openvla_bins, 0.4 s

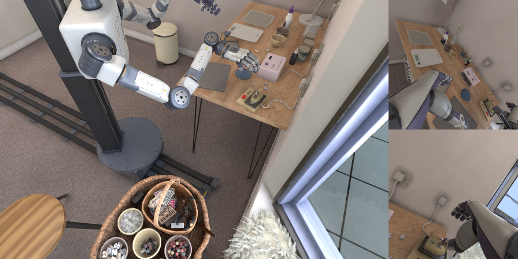R 263 -283 1081, 58 68 45, 63 -1 -78, 60, tips 15 9 124, 21 84 125, 4 84 125, -12 85 121, -27 87 109. L 85 -624 1203, 40 91 -9, -74 26 -62, 96, tips 15 12 123, 21 -106 124, 4 -106 125, -13 -107 122, -28 -104 102. Base. Camera 1591, 0 -61 -79

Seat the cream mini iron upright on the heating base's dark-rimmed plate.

117 113 118 128 128 128 160 128 128 128 128 128 128 128 128 128 128 128 128 128 128 128 128 128 128 128 128 128 255 128 128 128 128 128 128 128 128 128 128 128 128 128 128 128 128 128 128
